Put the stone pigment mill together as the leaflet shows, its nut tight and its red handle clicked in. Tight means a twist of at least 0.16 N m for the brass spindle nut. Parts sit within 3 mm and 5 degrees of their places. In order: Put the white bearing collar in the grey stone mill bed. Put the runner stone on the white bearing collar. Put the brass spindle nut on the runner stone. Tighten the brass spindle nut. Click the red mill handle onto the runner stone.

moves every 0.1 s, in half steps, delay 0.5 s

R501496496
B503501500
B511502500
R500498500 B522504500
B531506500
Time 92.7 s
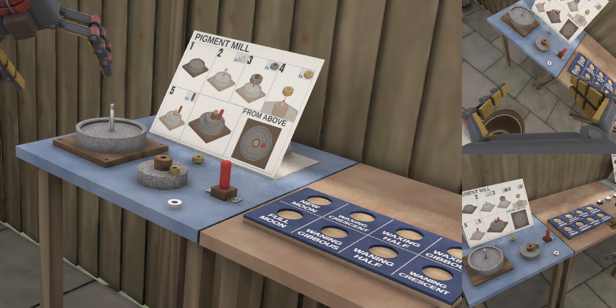C519 R434563505526579555595470498132e380446390

B538508500
B542509500
B542509501
B538508501
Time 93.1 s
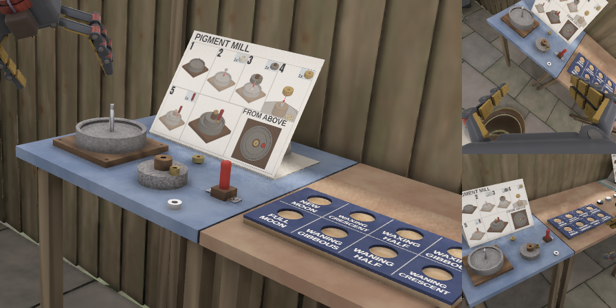C519 R435563507527579556595470497132e381446394

B531506500
B521504500
B510502500
hold
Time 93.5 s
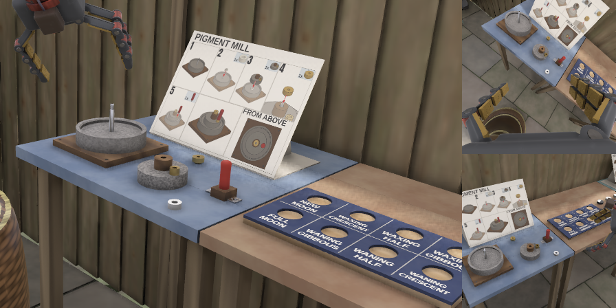C519 R441563525526579555595470498132e387446410

hold
hold
hold
R509510505499500502500
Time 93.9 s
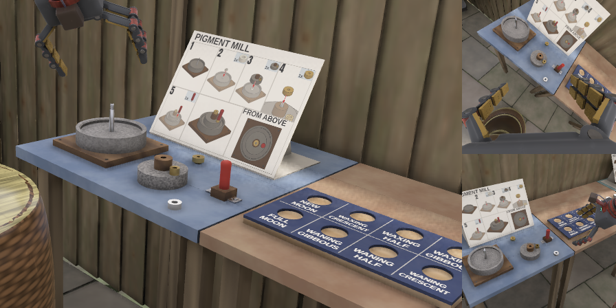C519 R444563534526579555595470498132e390446418

R515522506497500503500
R527546514496500507500
R539568522493500510500
R550582527492500512500
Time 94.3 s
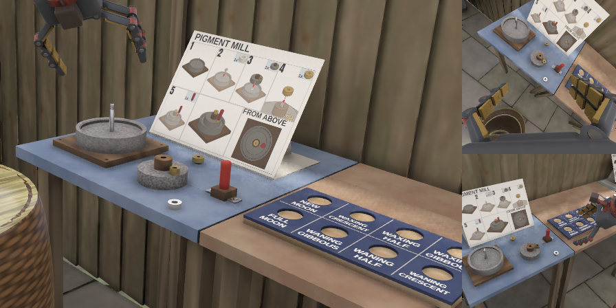C519 R444563533526579555595470498132e390446419

R552588528490500512460
R554592528490502512460
R554592528492502512460
R552592528492502512500
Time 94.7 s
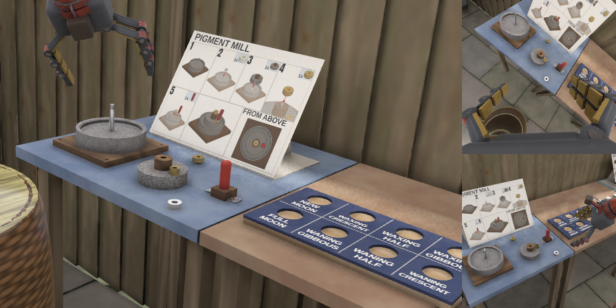C519 R449573537522582553597475499132e394449430

R550592527492502512500
R552594528490502512460
R552592530490502512460
R548584527493500510460
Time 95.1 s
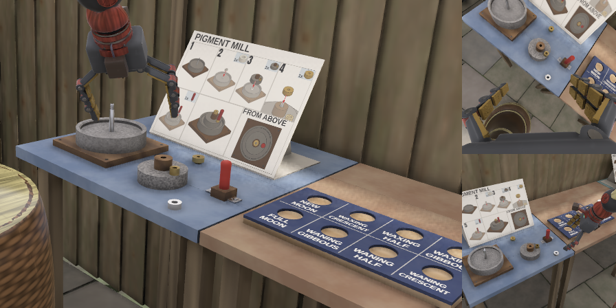C519 R460592544514588546599484500132e406460449

R541570523495500509460
R531548515496502505460
R521526508497502503460
R508508502
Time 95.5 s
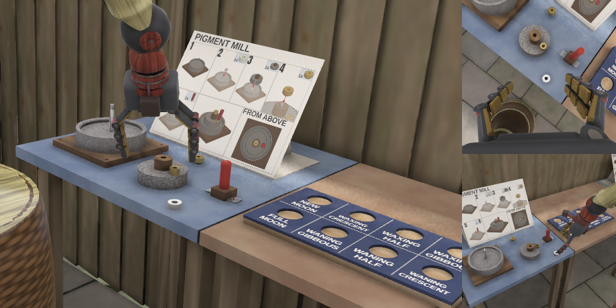C519 R470612550505592539600494500107e422471468

R502500499
hold
hold
hold
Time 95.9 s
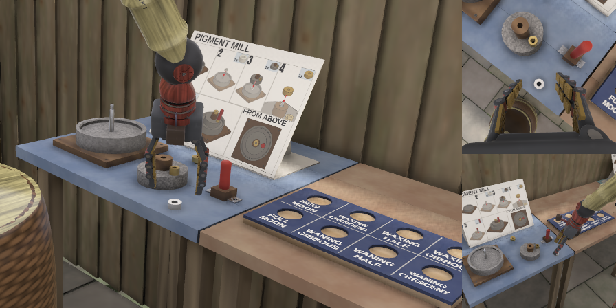C519 R477624554500594535600500500070e432479478

hold
hold
R499494498
hold
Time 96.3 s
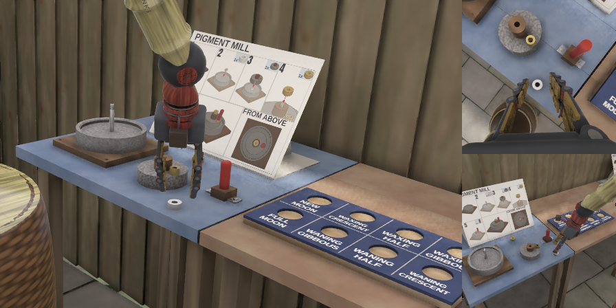C519 R477624554500594535600500500048e432480478

hold
R501496498
hold
R499502498
R493516496
R493524496
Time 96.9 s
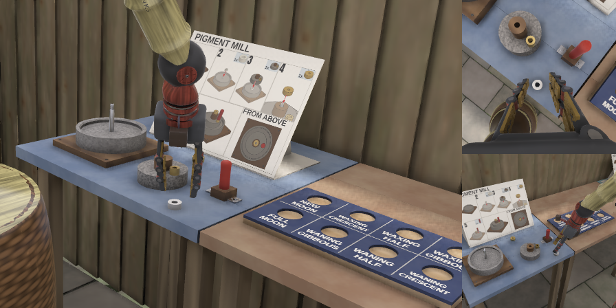C519 R477624554500594535600500500048e432479478

R495526496
R497522497
R497516495
R499506498
R501498498
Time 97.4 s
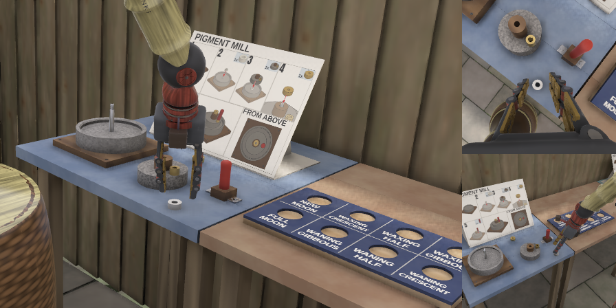C519 R477626554500594535600500500048e433481479

hold
R501498498500500500460
R501498498500500500460
R499498498500500500460
